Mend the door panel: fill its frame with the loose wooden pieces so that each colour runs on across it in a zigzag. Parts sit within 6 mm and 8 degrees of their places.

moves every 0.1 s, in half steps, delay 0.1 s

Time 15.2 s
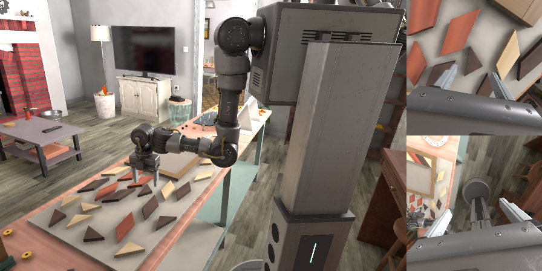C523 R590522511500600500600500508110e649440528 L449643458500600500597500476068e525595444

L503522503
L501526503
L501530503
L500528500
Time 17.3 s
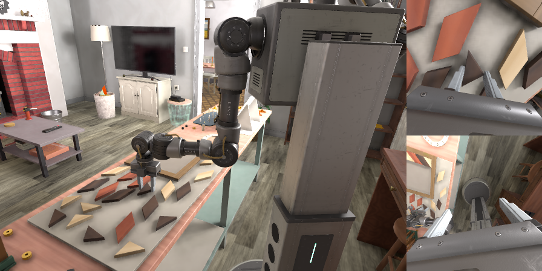C523 R590522511500600500600500508110e649440528 L449650459501600500597499476043e525595445

L499462532500482500500
L500472558500470500500
L500486585500454500500
L499496604500442500500
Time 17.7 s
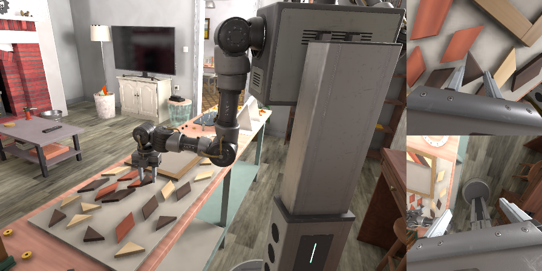C523 R590522511500600500600500508110e650440528 L449643466500600500600500491043e524595445

L500500620500434500500
L500498624500432500500
L500494624502432501500
L500490626502432501500
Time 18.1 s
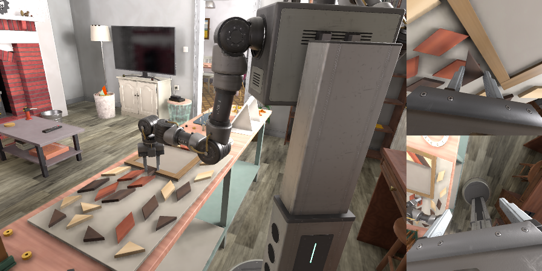C523 R590522511500600500600500508110e650440528 L449643489500600499594500534043e515595447

L500486626503432499500
L500484626501432498500
L499484623500432500500
L499484621500432500500
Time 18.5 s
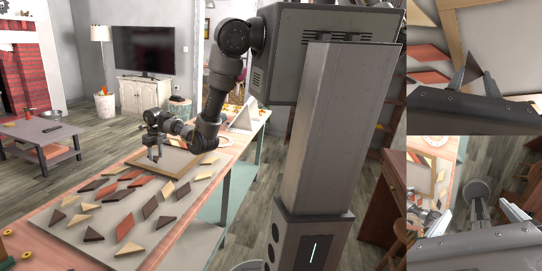C523 R590522511500600500600500508110e650440528 L449641514501600499569500572043e505592458

L501488622502432501500
L501490622502432501500
L500490624502432501500
L500490624500432500500
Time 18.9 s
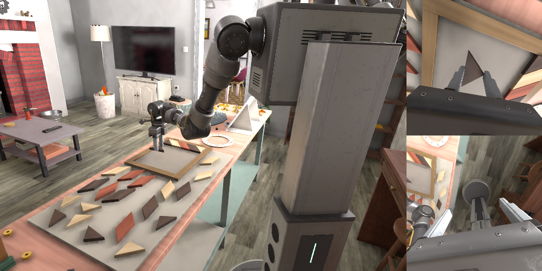C523 R590522511500600500600500508110e649440528 L449639537501600500529500596043e497585476

L500492624500434500500
L499492617500436500500
L501492601502444501500
L502492580502456501500
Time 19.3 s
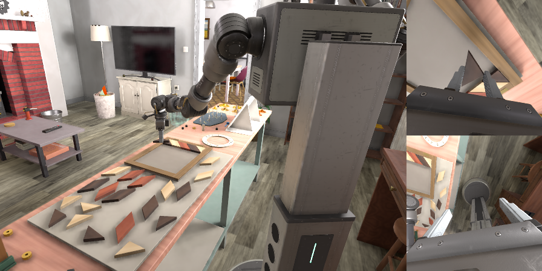C523 R590522511500600500600500508110e649440528 L448637561501600500485500599043e494570501

L503494550500472500500
L502496524500486500500
L502500507
hold
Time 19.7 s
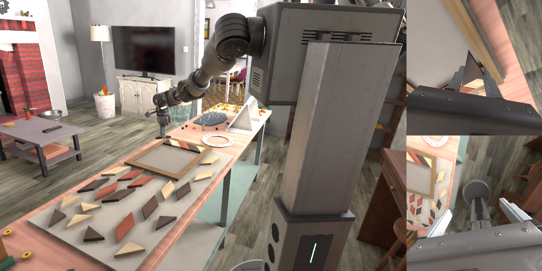C523 R590522511500600500600500508110e649440528 L449636570501600500468500595043e491555513

hold
hold
R500506500e500508500 L500506500e500508500
R500522500e500522500 L500520500e500522500
R500536500e500536500 L500536500e500538500
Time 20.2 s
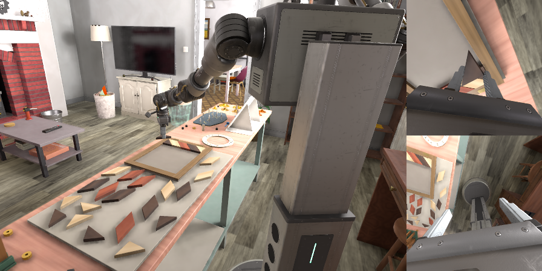C523 R590523511500600500600500508110e649441528 L449637570501600500468500595043e491555514

R500542500e500542500 L500544500e500544500
R500536500e501536498 L500538500e500538500
Re501520498 L500520500e500522500
hold
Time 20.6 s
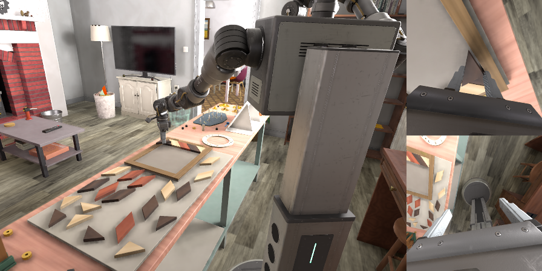C523 R590530511500600500600500508110e649448528 L449645570501600500468500595043e491563513

hold
hold
hold
hold
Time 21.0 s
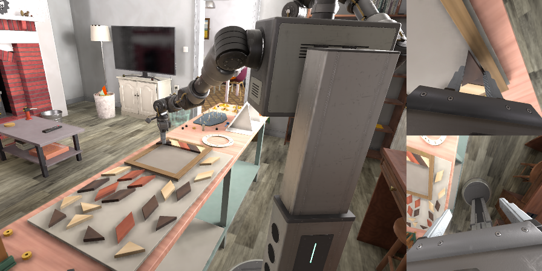C523 R590530511500600500600500508110e650449528 L449645570501600500468500595043e491564513

R500502500 L502504501
L504506500499500502500
L504510500
L503512499
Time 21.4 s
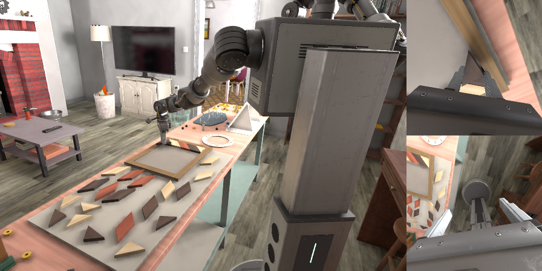C523 R590531511500600500600500508110e649449528 L449646570500600500468500595043e491563514

L502512501
L499512502
L499508504
L498504506
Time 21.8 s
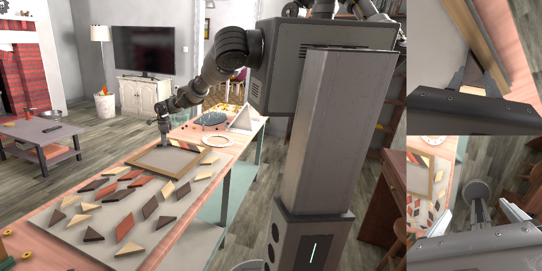C523 R590531511500600500600500508110e649449528 L450648570500600500468500595043e490562514

hold
L499500502500500500514
hold
hold
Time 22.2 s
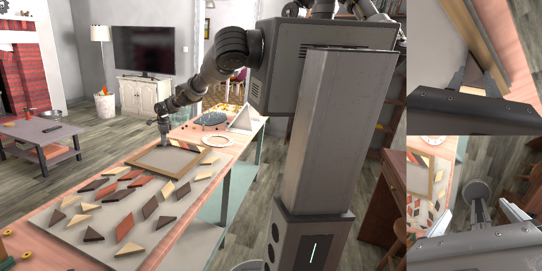C523 R590531511500600500600500508110e649449528 L449649571500600500468500595049e489560515

hold
hold
hold
R502494501 L502494501e502496501
R502482501e500482500 L502482501e502482501
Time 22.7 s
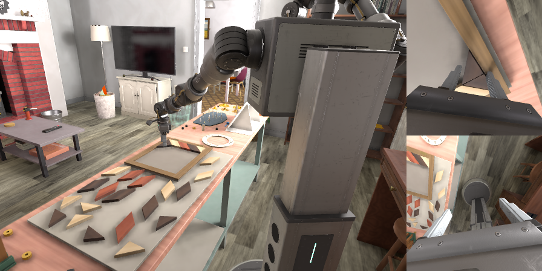C523 R590531511500600500600500508110e649449528 L449649571500600500468500595057e488560515

R500466500e500466500 L500466500e500466500
R501458498e499456502 L500456500e500458500
R501462498e499460502 L501460498e500460500
R501476498e499476502 L501476498e500476500
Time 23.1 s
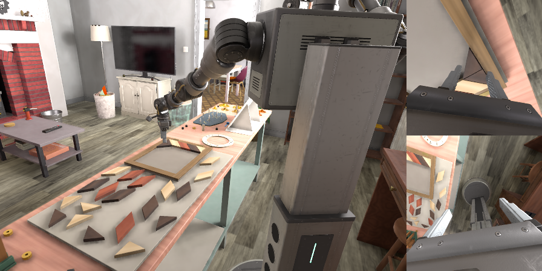C523 R590524511500600500600500508110e650443528 L449642571500600500468500595057e489554515

Le500490500
hold
hold
R500500500
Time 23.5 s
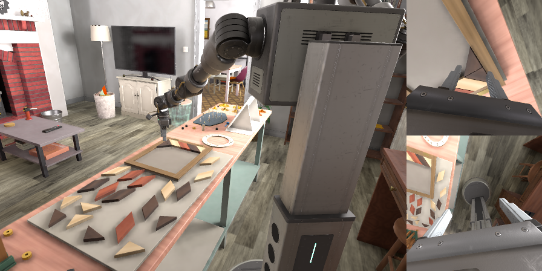C523 R590522511500600500600500508110e650441528 L449640571500600500468500595057e489551515

hold
L503500499500500500503
L506500496502498501500
L519502488502494501500
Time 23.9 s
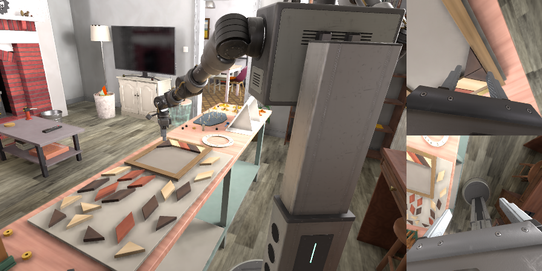C523 R590522511500600500600500508110e650441528 L449640571500600500468500595057e489551515

L545504470500488500500
L573506453500480500500
L601510435500472500500
L619512427500468500500
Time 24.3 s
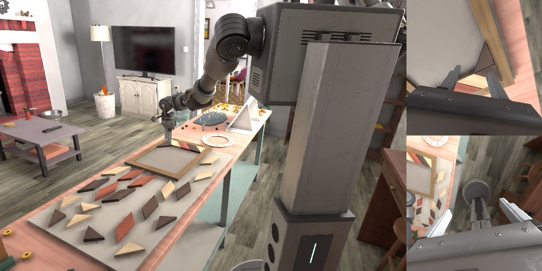C523 R590522511500600500600500508110e649441528 L459641565500600501459499591060e499564510

L630512421498466499500
L628512422498466499500e537574401
L629514423498464499500e509570384
L628516420498466499500e489560376
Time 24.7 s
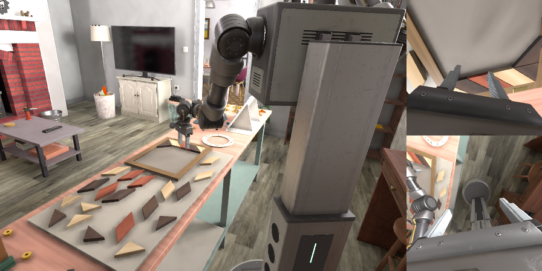C523 R590522511500600500600500508110e649441528 L483643550499600501439499579060e513580493

L629514418499466497500e484546383
L625514419499468497500e488536395
L610510430499470497500e496526413
L584508446498476499500e503516435
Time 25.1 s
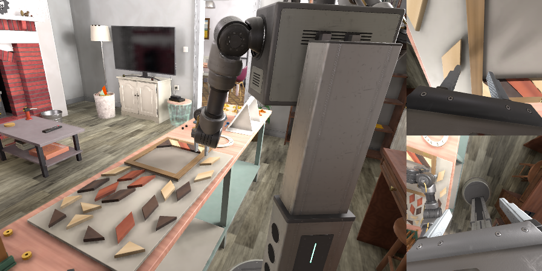C523 R590522511500600500600500508110e649441528 L508646535500600501423499564060e511590471

L553506467498486499500e505510459
L529504481500492500500e505506476
L511502493
hold
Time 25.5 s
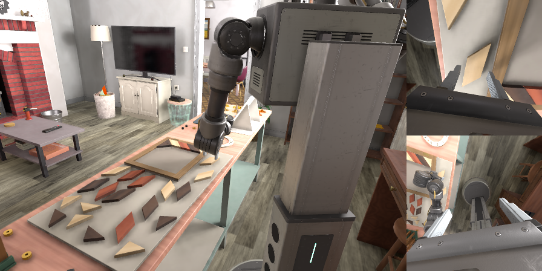C523 R590522511500600500600500508110e649441528 L517646529499600501418499557060e511592461

hold
hold
hold
L499508502
L499518504
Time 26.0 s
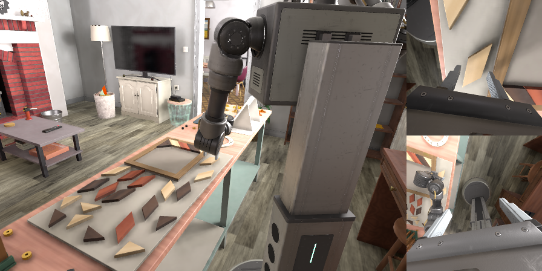C523 R590522511500600500600500508110e649441528 L517647529500600501417499556060e511593461

L499528502
L500530500
L500522500
L500512500500500500479
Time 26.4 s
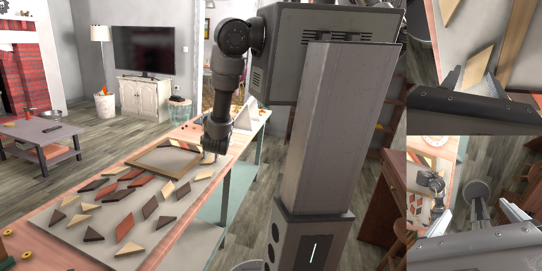C523 R590522511500600500600500508110e649441528 L517652529500600500417500556060e519593461

hold
hold
hold
L500498500
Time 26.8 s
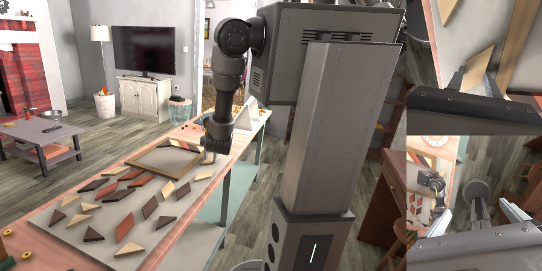C523 R590522511500600500600500508110e649441528 L517653529500600500417500556043e521593461

L500490500500500500495
L500480500
L497468501500502500500
L492460504
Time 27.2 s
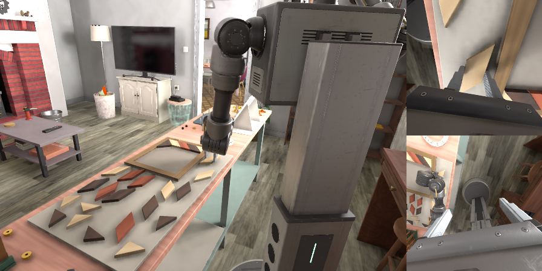C523 R590522511500600500600500508110e649441528 L517650529500600500418499557043e518593461

L474462514498508499500
L452470525498516499500
L425484540500524500500
L403492553500530500500
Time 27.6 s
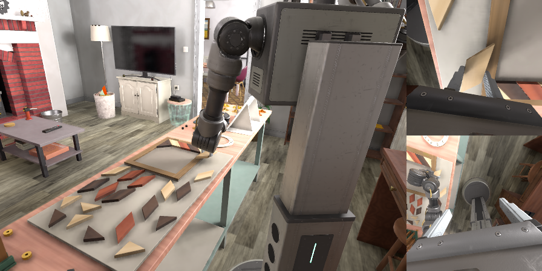C523 R590522511500600500600500508110e649441528 L511644533500600500422500563043e509592463

L392498560500534500500
L387500562500536500500
L385502562502536501500
L385502562502536501500
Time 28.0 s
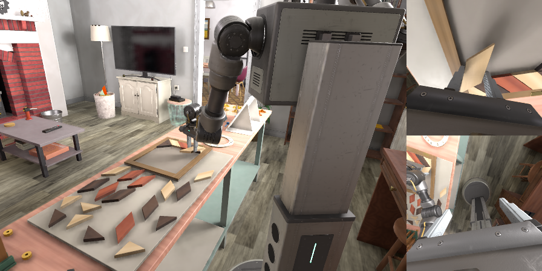C523 R590522511500600500600500508110e649441528 L490643544501600499438501579043e511589474

L385504562501536503500
L385504562501536503500
L399506554501530503500
L417504546502526501500
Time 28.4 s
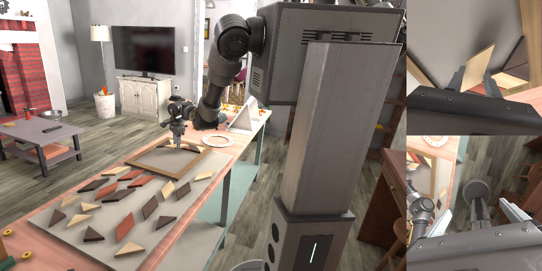C523 R590522511500600500600500508110e649441528 L468644556500600500459501591043e507581491

L448504532502518501500
L470500517
hold
hold
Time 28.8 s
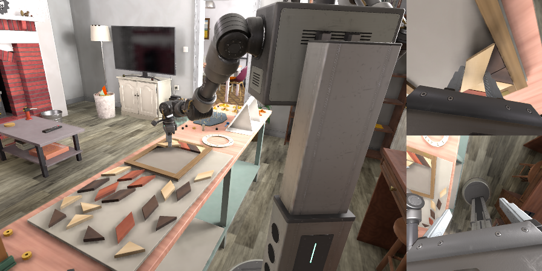C523 R590522511500600500600500508110e649441528 L458645561500600500468500595043e500572500

L500498500
hold
hold
hold
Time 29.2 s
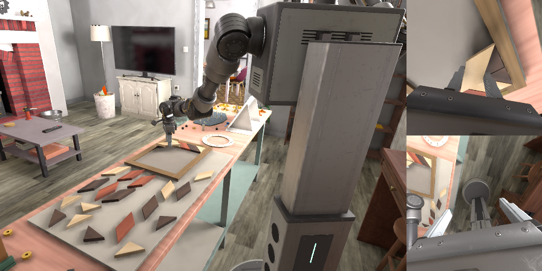C523 R590522511500600500600500508110e649441528 L458645561500600500468500595043e500572500

L500500500500502500500
hold
hold
hold
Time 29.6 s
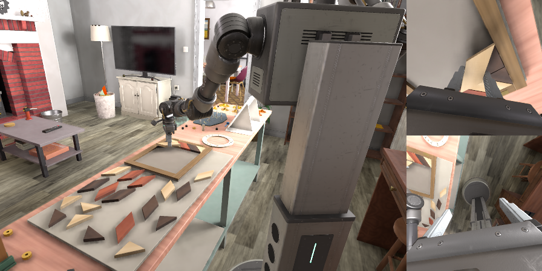C523 R590522511500600500600500508110e649441528 L458645562500600500469500595043e500572500

L500502500
L500506500
L500510500
L500512500
L500512500
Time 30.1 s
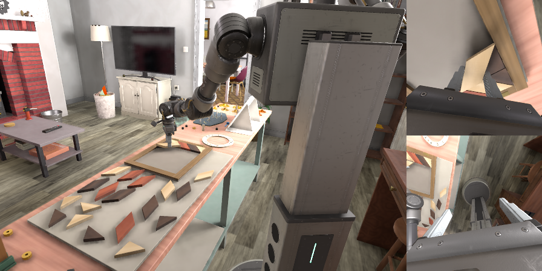C523 R590522511500600500600500508110e649441528 L458646562500600500469500595043e500572501

L499510502
L499508504
L500504506
hold
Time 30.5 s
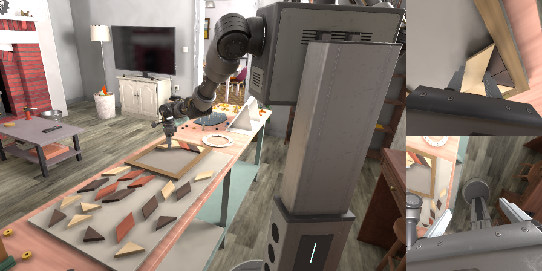C523 R590522511500600500600500508110e649441528 L458648562500600500469500595043e499571502

L499500502500500500513
hold
hold
hold
